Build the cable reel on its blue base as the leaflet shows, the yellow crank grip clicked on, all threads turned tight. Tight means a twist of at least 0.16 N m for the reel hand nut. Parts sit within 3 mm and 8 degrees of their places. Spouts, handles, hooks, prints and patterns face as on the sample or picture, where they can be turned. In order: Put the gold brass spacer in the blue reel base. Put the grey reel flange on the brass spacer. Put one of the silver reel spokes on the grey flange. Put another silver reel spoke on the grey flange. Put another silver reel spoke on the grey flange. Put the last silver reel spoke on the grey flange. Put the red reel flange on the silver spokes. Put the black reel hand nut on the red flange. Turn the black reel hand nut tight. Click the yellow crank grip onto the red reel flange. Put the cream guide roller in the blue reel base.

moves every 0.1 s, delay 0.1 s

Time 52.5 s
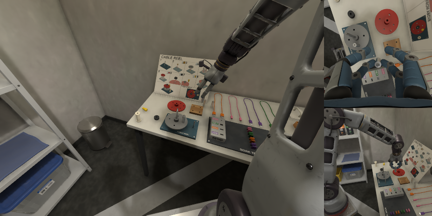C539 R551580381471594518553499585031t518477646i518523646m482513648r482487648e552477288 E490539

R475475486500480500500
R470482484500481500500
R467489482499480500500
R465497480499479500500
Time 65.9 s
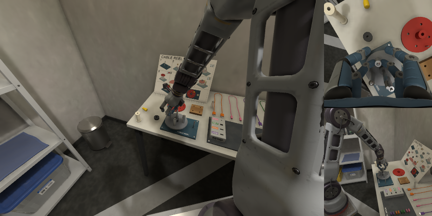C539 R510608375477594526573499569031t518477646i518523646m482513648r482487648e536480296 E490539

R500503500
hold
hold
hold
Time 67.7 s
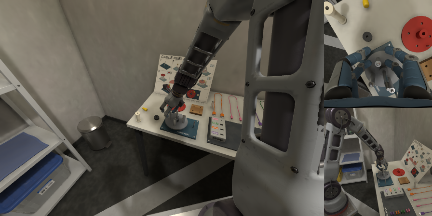C539 R510608375477594527573499568030t518476646i518523646m482524647r482476647e536480296 E490539

R508471504500508500500i500501500
R515470507500510500500
R522475511500511500500
R531482515500512500500
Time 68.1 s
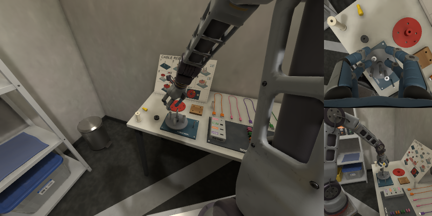C539 R515597377480594529581499559031t518476646i518524646m482524646r482476647e538477289 E490539

R539488518500513500500
R545496521500514500500
R547501522500515500500
R549506523500516500500
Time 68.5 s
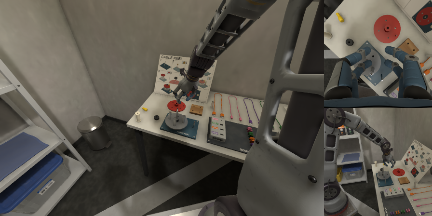C539 R531593385486594532591499542031t518476646i518524646m482524646r482476647e542477289 E490539

R550509523500516500500
R551511524500516500500
R550511523499517500500
R550512523499517499500
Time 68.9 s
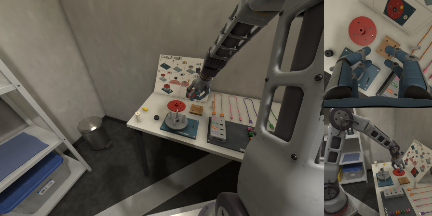C539 R552597395493594534598500520031t518476646i518524646m482524646r482476647e548481297 E490539

R550512523500516499500
R551511523500516500500
R550511522500516500500
R544512519500515499500
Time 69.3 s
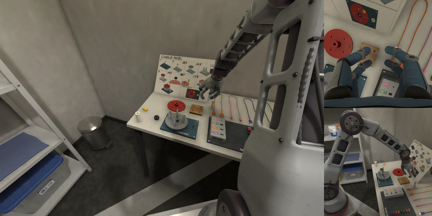C539 R574601405500594534600501497031t518476646i518524646m482524646r482476647e556486307 E490539

R535512516500512499500
R523511511500509499500
R512511506501506500500
R504507502
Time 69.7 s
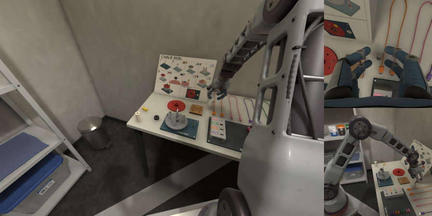C539 R587606410506594533598500481031t518476646i518524646m482524646r482476647e562492315 E490539

hold
hold
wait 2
R500504500
R500509501
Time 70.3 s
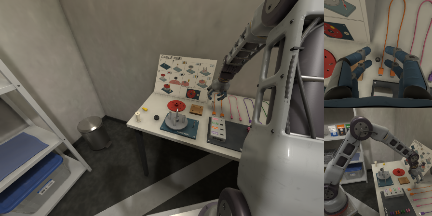C539 R587607411507594534598500480031t518476646i518524646m482524646r482476647e562493316 E490539

R500516502
R500520502
R499518501
R500512501
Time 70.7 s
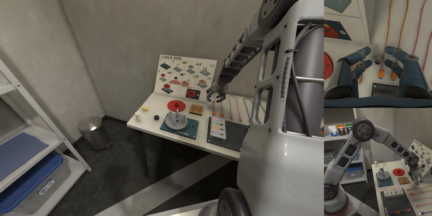C539 R587613411507594534598500480031t518476646i518524646m482524646r482476647e563496319 E490539

R500506500
hold
hold
hold
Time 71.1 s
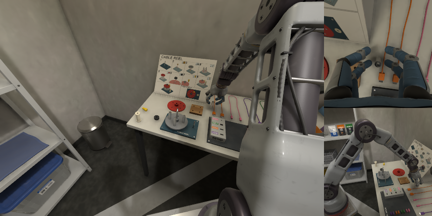C539 R587616411507594534598500480031t518476646i518524646m482524646r482476647e563497320 E490539

hold
Rm500486500r500514500
hold
Rm500488500
Rm500493500
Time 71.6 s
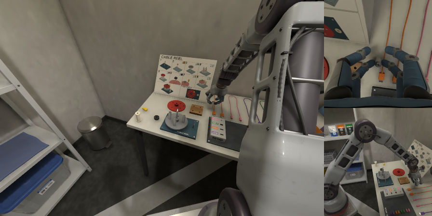C539 R587616411507594534598500480031t518476646i518524646m482514647r482486647e563497320 E490539

Rm500490498r500509498
Rm500486497r500513496
Rm500483495r500517494
Rm500481493r500521492
Rm500479490r500524489
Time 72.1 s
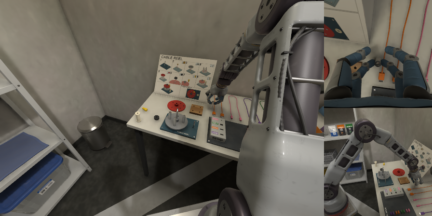C539 R587616411507594534598500480031t518476646i518524646m482513649r482486648e563497320 E490539

Rm500478489r500526487
hold
hold
R500495500
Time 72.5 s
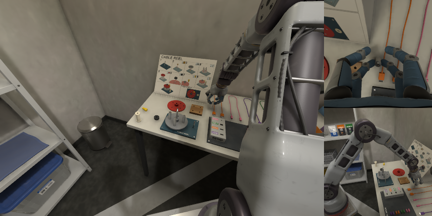C539 R587616411507594534598500480031t518477646i518524646m482513648r482487648e563497320 E490539

R499488500
R494482497
R486481493
R472483487
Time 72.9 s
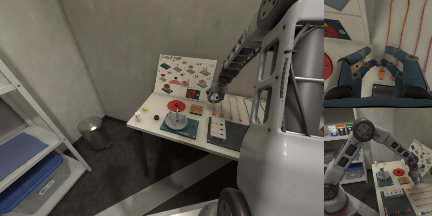C539 R586612411507594534598500480031t518477646i518524646m482513648r482487648e562495318 E490539

R461487481499500500500
R453489477
R450490475
R448491474500500500500
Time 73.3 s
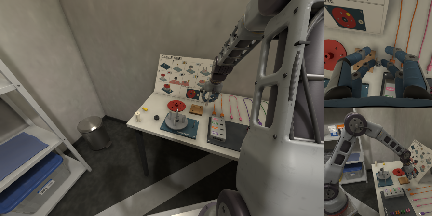C539 R572606404507594533598500480031t518477646i518524646m482513648r482487648e554488310 E490539

R448492474
R448491475
R449491475
R449492475
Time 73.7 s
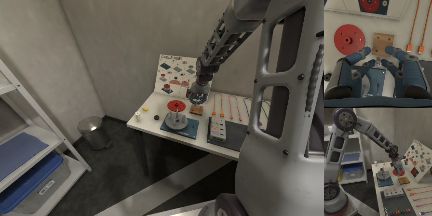C539 R550603393507594534598500480031t518477646i518524646m482513648r482487648e545482300 E490539

R452494476
R460500480
R470506485
R482511491
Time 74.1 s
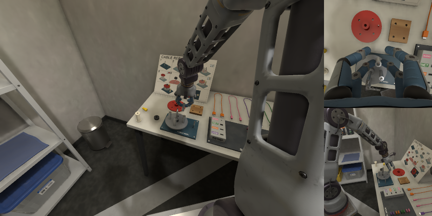C539 R531600383507594534598500480031t518477646i518524646m482513648r482487648e538479293 E490539

R491512495
R497509499
hold
hold
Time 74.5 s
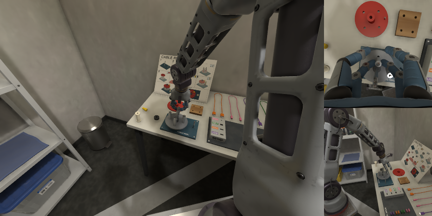C539 R525605381507594533598500480031t518477646i518524646m482513648r482487648e535479294 E490539

hold
hold
R500503501500500499500
R500506502501500498500
R500508503501500498500
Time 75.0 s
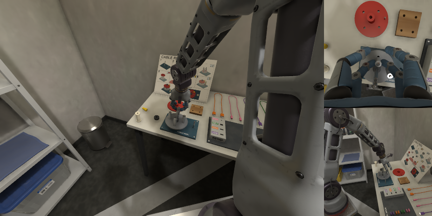C539 R526605381507594533598500480031t518477646i518524646m482513648r482487648e535480294 E490539

R501508502
R500507501500500499500
R500505500
R500503500
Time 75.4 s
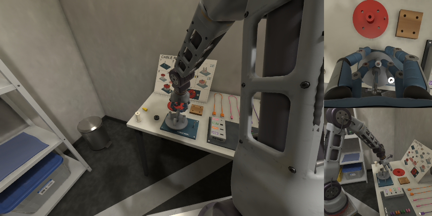C539 R526608382509594534598498480031t518477646i518524646m482513648r482487648e534481297 E490539

R501503500
hold
hold
hold
